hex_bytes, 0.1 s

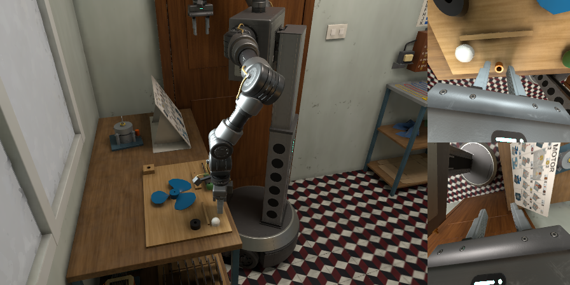R -65 309 1531, 0 100 0, -97 0 -26, 48. L 12 809 872, 0 100 0, 8 0 100, 33. Base. Camera 842, -1 52 86, 100 2 0

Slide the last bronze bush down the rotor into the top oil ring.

8008008008008008009147FF8047FC800800800E3E800800800
